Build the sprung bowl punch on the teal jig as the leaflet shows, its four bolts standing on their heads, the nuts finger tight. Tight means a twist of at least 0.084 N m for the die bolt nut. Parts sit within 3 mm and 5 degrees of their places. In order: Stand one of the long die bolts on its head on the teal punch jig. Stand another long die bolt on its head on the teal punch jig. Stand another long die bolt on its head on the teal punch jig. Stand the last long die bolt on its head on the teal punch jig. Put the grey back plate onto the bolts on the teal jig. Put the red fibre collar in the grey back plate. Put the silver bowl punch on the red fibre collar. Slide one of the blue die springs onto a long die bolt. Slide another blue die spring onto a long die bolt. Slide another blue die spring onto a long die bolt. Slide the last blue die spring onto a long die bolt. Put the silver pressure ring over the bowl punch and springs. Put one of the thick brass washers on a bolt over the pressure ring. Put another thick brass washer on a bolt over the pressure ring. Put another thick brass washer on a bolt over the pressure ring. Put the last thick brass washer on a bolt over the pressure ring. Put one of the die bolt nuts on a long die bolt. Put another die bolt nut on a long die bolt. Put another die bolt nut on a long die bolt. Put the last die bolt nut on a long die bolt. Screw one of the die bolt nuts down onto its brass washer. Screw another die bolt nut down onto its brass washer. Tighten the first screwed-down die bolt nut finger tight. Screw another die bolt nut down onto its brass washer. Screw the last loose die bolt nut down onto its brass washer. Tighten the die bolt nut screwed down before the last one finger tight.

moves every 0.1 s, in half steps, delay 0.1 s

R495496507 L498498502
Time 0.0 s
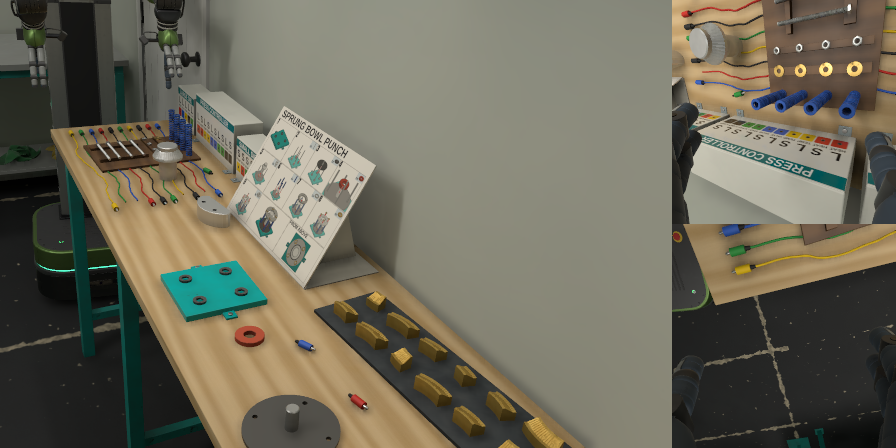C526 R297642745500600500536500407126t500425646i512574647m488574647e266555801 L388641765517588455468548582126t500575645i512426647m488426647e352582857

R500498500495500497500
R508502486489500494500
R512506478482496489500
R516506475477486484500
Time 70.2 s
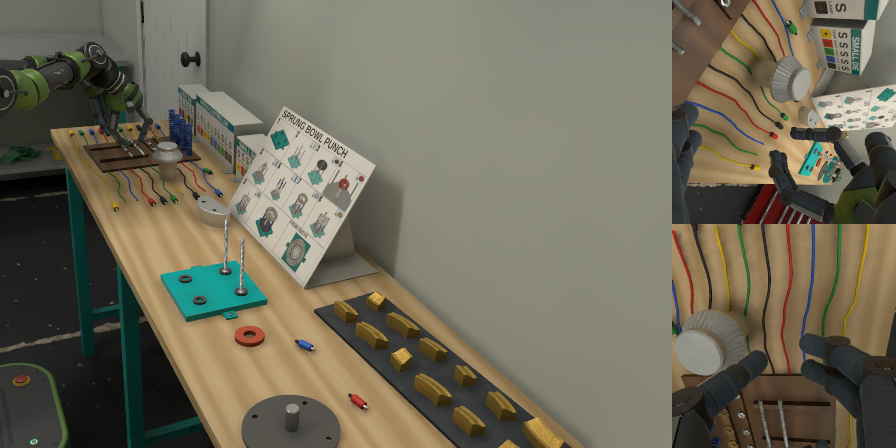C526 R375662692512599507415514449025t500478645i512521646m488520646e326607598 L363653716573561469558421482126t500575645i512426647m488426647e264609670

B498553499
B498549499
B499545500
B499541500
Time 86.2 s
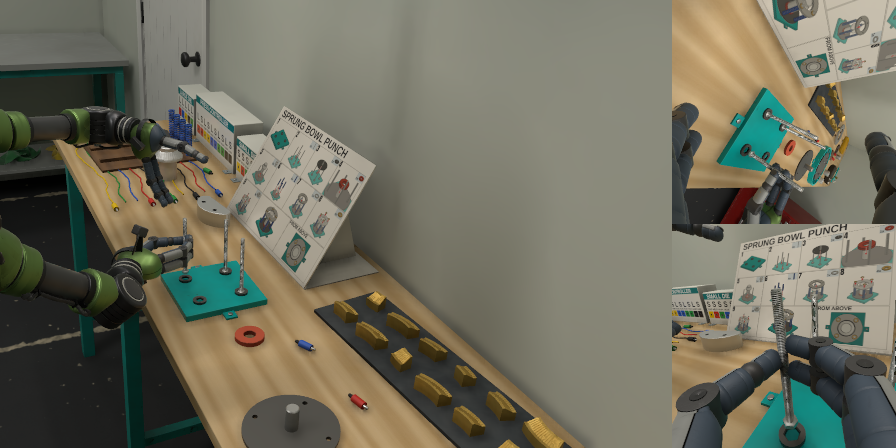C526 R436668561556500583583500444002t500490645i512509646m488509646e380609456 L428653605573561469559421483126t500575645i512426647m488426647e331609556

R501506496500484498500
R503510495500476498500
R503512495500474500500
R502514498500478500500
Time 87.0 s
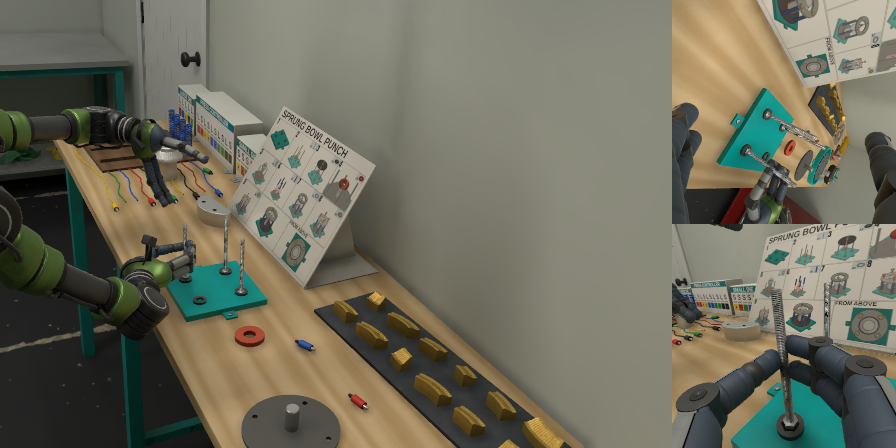C526 R436672560541500591591500459002t500490645i512509646m488509646e386609463 L428653605573561469559421483126t500575645i512426647m488426647e331609556

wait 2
Rt500510495i500490495m500491496
Rt500504499i500496499m500497499
Rt500499500i500501500m500501500
Rt500498500i500502500m500502500
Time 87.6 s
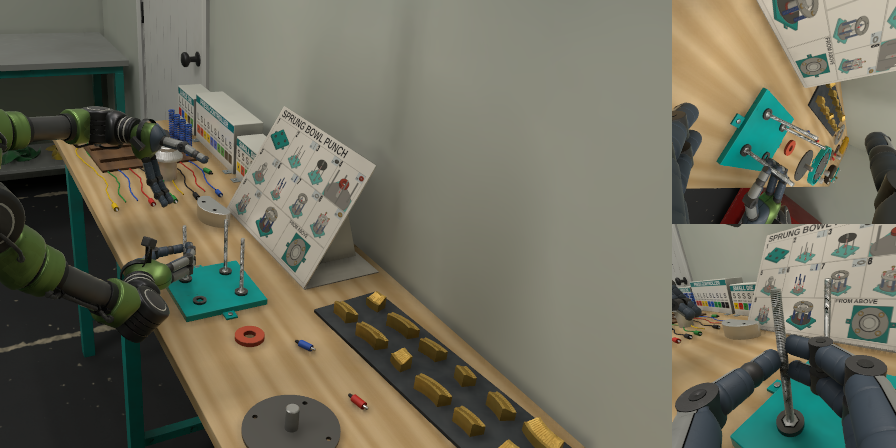C526 R436673560541500591591500459004t500489645i512509647m488510646e386609463 L428653605573561469559421483126t500575645i512426647m488426647e331609556

Rt500497500i500503500m500503500
Rt500496500i500504500m500504500
Rt500491500i500510500m500509500
R500500498
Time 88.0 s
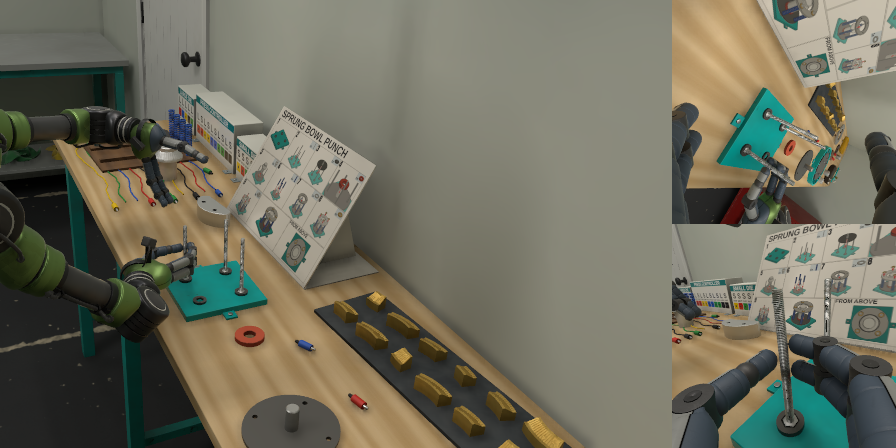C526 R436673560541500591591500459014t500484645i512515647m488515646e386609463 L428653605573561469559421483126t500575645i512426647m488426647e331609556

Rm500506500
hold
hold
Rm500501500
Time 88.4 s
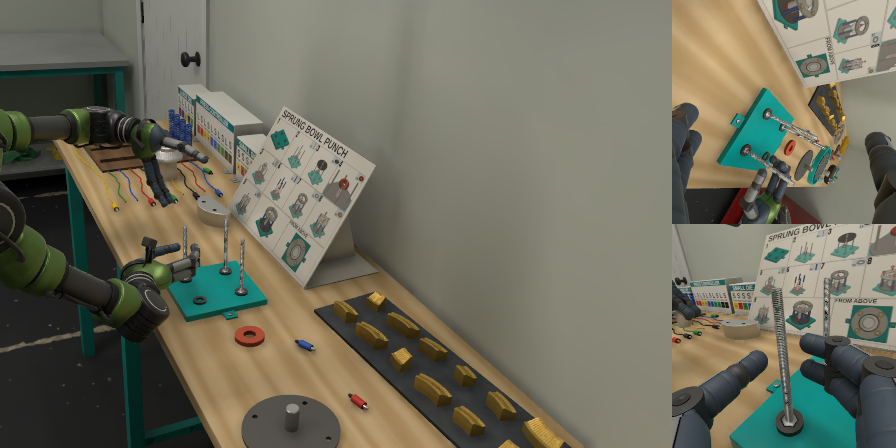C526 R436673560541500591591500459026t500478645i512521647m488520647e386609464 L428653605573561469559421483126t500575645i512426647m488426647e331609556

hold
hold
hold
R491498485
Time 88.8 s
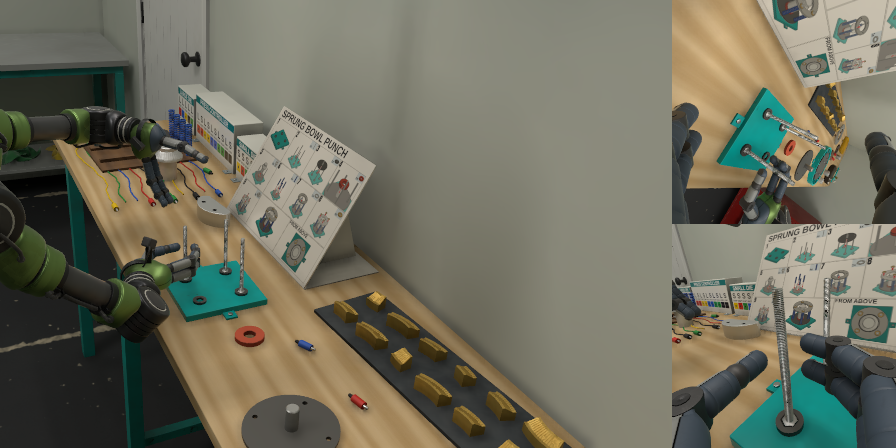C526 R436673560541500591591500459026t500478645i512521647m488521647e386609464 L428653605573561469559421483126t500575645i512426647m488426647e331609556

R485498470502498500500
R473494448
R464486435
R450472434
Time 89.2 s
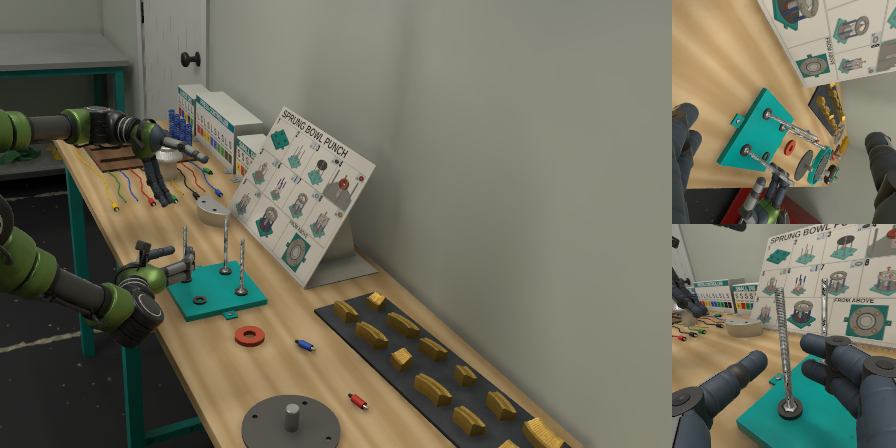C526 R433672554540499592592500460026t500478645i512521647m488521647e381609459 L428653605573561469559421483126t500575645i512426647m488426647e331609556

R440462445
R443458461
R457462477
R478474488
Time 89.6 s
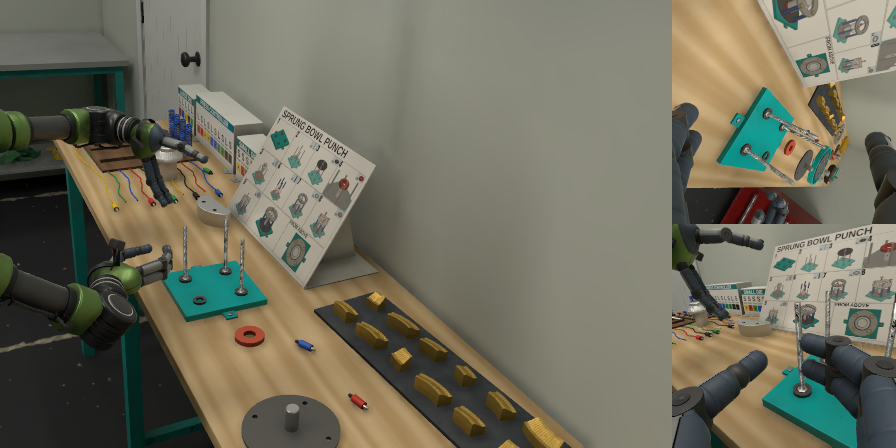C526 R424666546540500592592500460026t500478645i512521647m488521647e368606450 L428653605573561469558421483126t500575645i512426647m488426647e331609556

hold
hold
hold
hold
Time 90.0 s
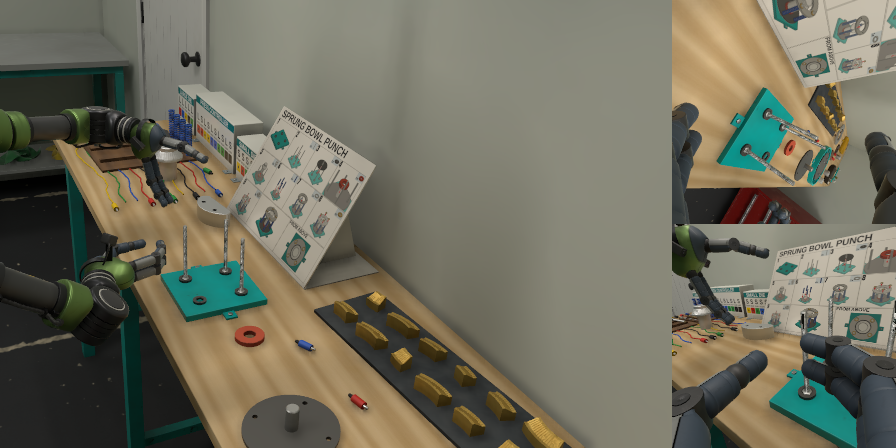C526 R423664545540499592592500460026t500478645i512521647m488521647e367606449 L428653605573561469559421483126t500575645i512426647m488426647e331609556

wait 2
B500503500
B500509500
B499515500
B499521500
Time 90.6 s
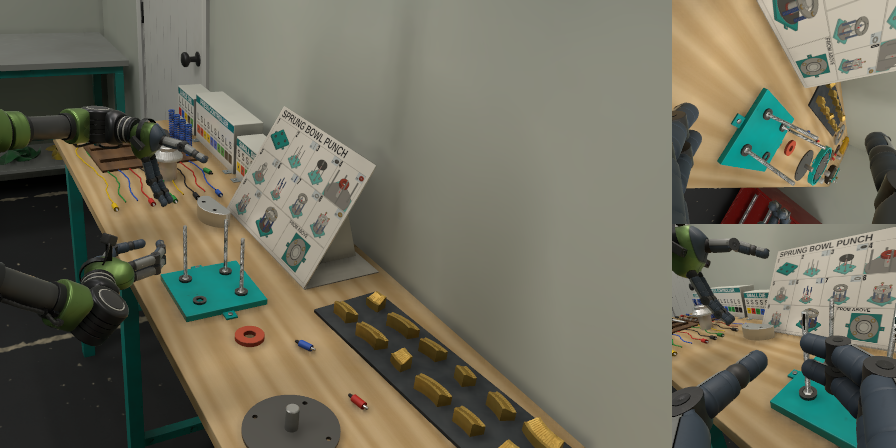C526 R422664547540499592592500460026t500478645i512521647m488521647e365606452 L427652606573561469559421482126t500575645i512426647m488426647e329609559

B499527501
B499533501
B498539500
B498544500
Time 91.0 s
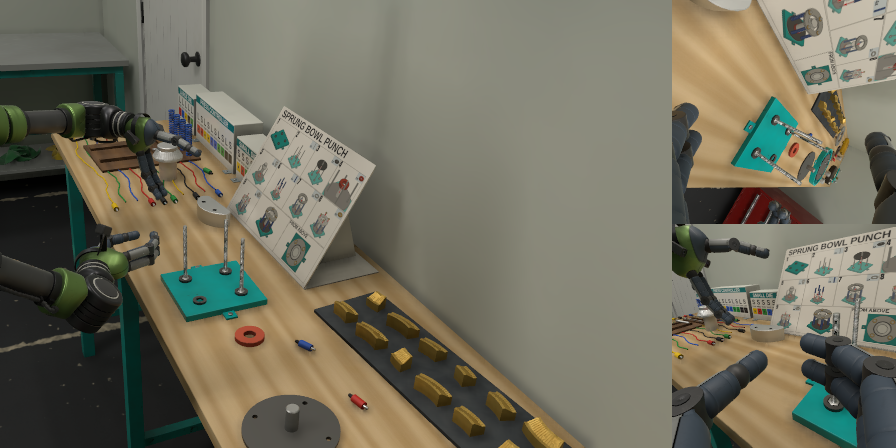C526 R416664557540499592592500460026t500478645i512521647m488521647e358606463 L421653617573561469559421483126t500575645i512426647m488426647e322609570

B498548500
B498552501
B498557501
B498561501
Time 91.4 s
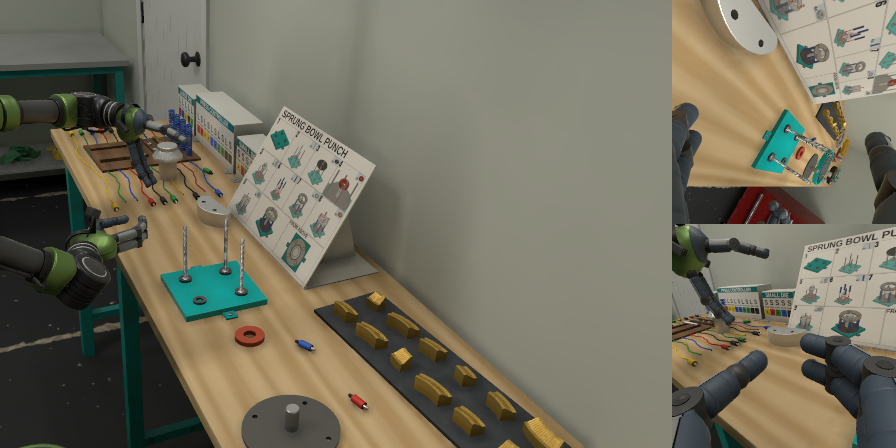C526 R405664575540499592592500460026t500478645i512521647m488521647e347606481 L410653635573561469559421483126t500575645i512426647m488426647e311609589

B498564501
B498566501
B497568501
B497570500
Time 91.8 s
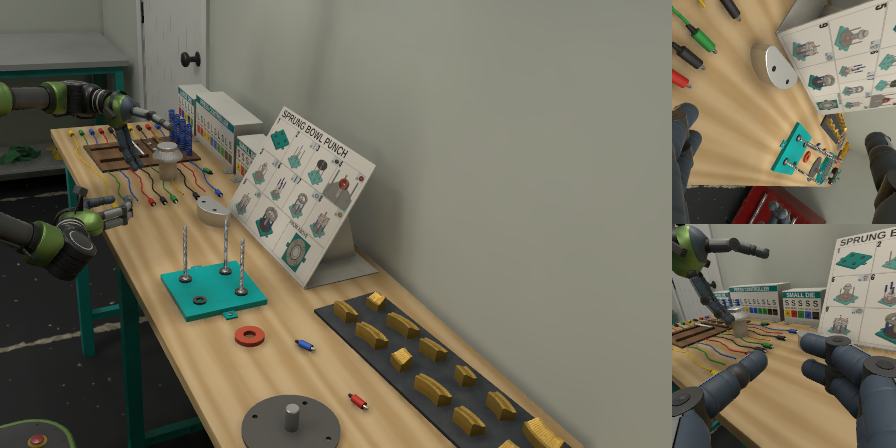C526 R391664599540499592592500460026t500478645i512521647m488521647e334606505 L396653658573561470559421483126t500575645i512426647m488426647e297609612

B497571501
B497572501
B497572501
B498572500
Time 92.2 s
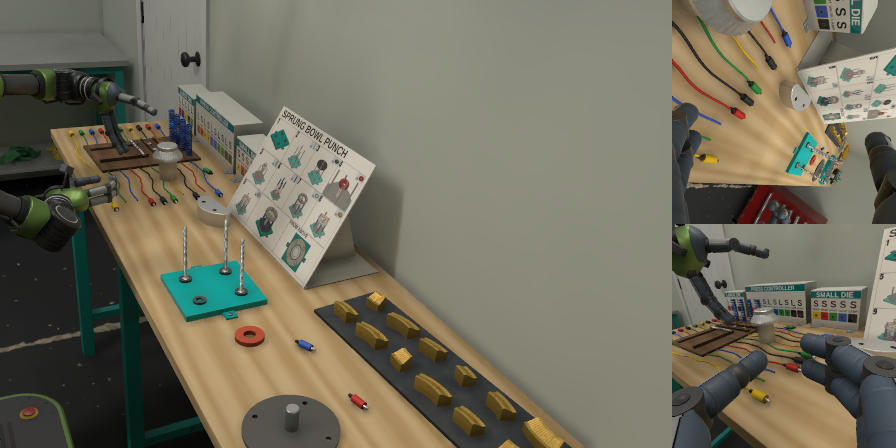C526 R375664625539499592592500461026t500478645i512521647m488521647e318606531 L380653684573561470559421483126t500575645i512426647m488426647e281609638

B498570501
B497569501
B497567501
B497564500
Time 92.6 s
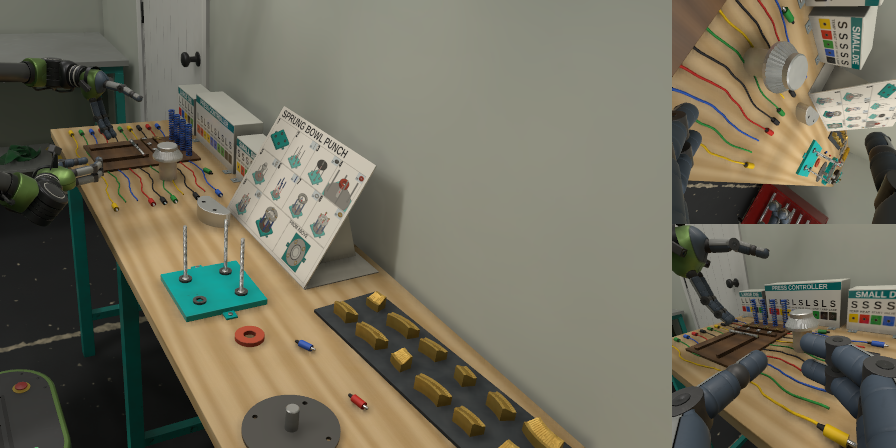C526 R360664650539499592592500461026t500478645i512521647m488521647e303606556 L364653710573561470559421483126t500575645i512426647m488426647e266609663

B498560501
B498557501
B498553501
B498549500
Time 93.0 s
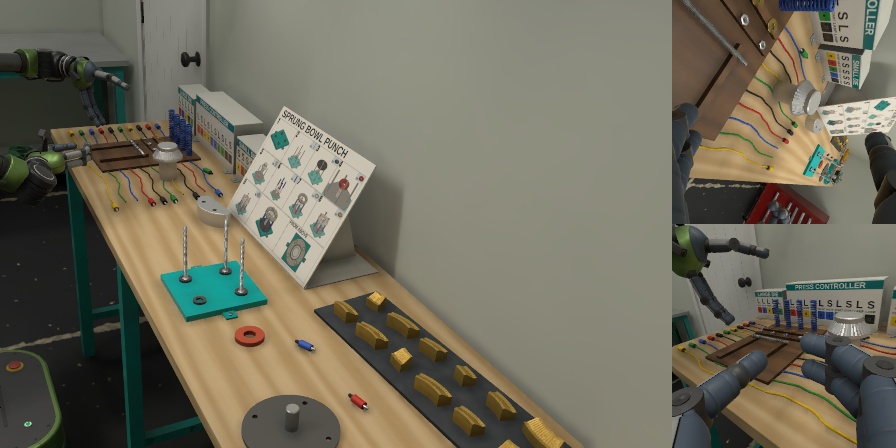C526 R347664672539499592592500461026t500478645i512521647m488521647e291606577 L351653731574561470559421483126t500575645i512426647m488426647e253609683

B498544500
B499539500
B499533501
B499527501
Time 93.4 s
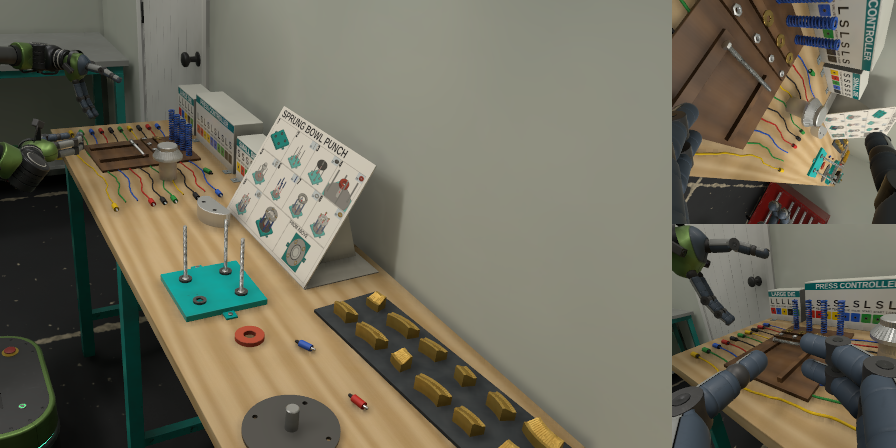C526 R337664687539499592592500461026t500478645i512521647m488521647e282606591 L342653747574561470559421483126t500575645i512426647m488426647e245609698

B499521500
B499515500
B500509500
hold
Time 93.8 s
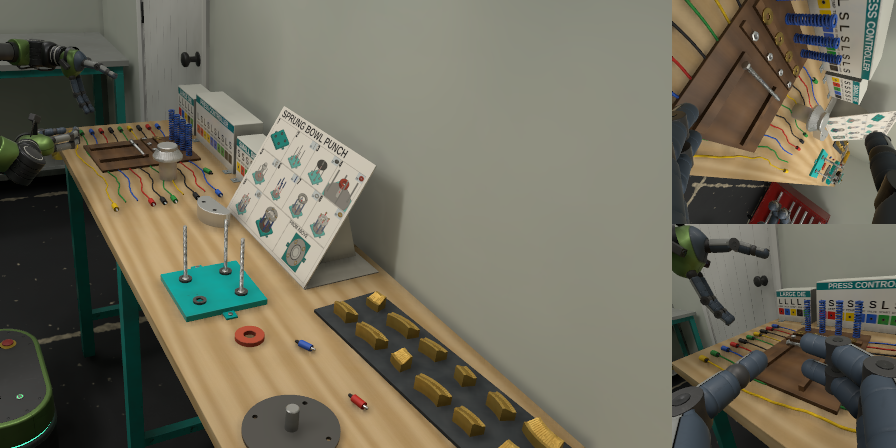C526 R333664694539499592592500461026t500478645i512521647m488521647e278606597 L337653754574561470559421483126t500575645i512426647m488426647e241609704

hold
hold
hold
hold
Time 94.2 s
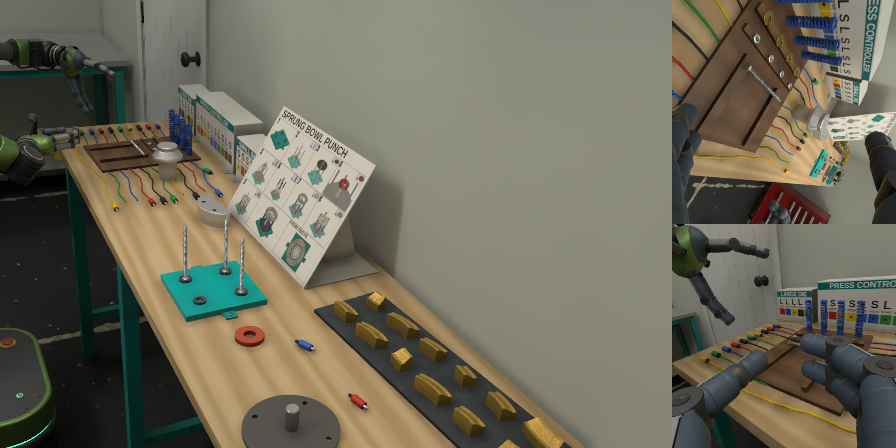C526 R333664694539499592592500461026t500478645i512521647m488521647e278606597 L338653754573561470559421483126t500575645i512426647m488426647e241609704

hold
R501498504499496492500t500504500i500495500m500495500
R505496505495492485500
R510494510493486473500t500504500i500495500m500495500
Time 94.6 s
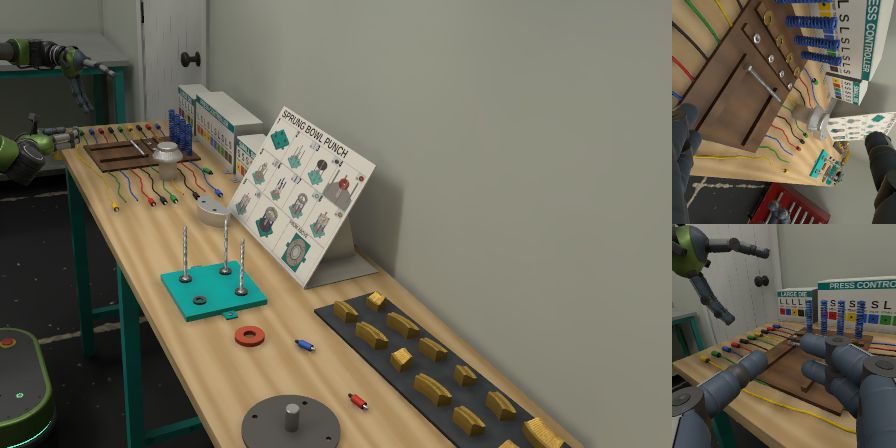C526 R333664695538499593593498462022t500480645i512519647m488519647e279606598 L337653754574561470559421483126t500575645i512426647m488426647e241609704

R515492514490480463500i500498500m500498500
R518492519488474451500t500507498i500495498m500495498
R520492521486468444500t500502499i500498499m500498499
R521494525488466439500t500506498i500495498m500495498
